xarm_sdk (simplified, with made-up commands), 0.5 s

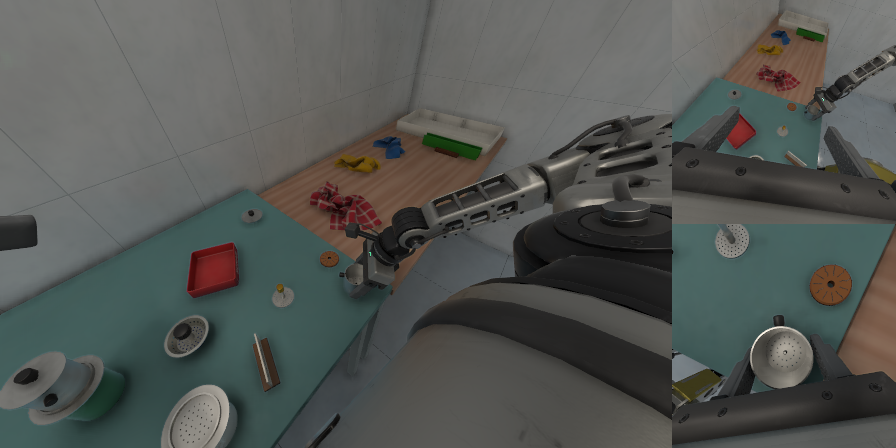R 304 -278 29, 30 31 -90, 72 -69 0, 66. L 369 68 409, 28 -80 -54, -95 -31 -3, 110. Base. Camera 104 -52 510, 56 -45 -70, -63 -78 0
right.set_servo_cartesian([304.3, -277.7, 29.0, 179.9, -25.4, 46.4])
right.set_gripper_position(509)
left.set_servo_cartesian([368.7, 67.8, 409.0, -176.4, -57.3, -75.0])
left.set_gripper_position(850)
base.move(0.0, 0.0, 0.0)

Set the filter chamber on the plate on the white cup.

right.set_servo_cartesian([305.8, -255.7, 54.1, 180.0, -25.8, 48.3])
right.set_gripper_position(412)
base.move(-0.2, 0.0, 0.0)
